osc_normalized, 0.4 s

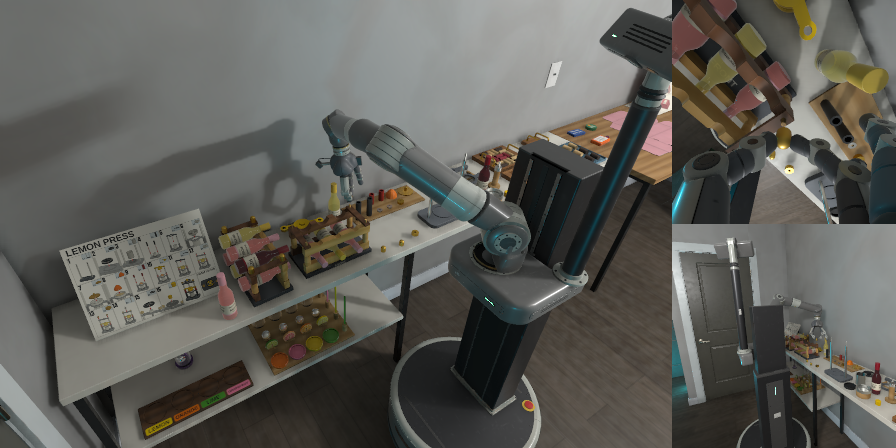R 205 -568 999, -11 12 -99, -64 -77 -2, 12, tips 0 -19 174, 30 95 177, 0 16 176, -30 94 176. Base. Camera 911 565 1906, -39 -68 -62, -86 50 -1

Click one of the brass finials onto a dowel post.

[0.008, 0.003, -0.078, 0.000, 0.000, 0.000, 1.00, 0.000, 0.000, 0.000, 0.000, 0.000, 0.000, 0.000, 0.000, 0.000, 0.000, 0.000, 0.000, 0.000, 0.000, 0.000]
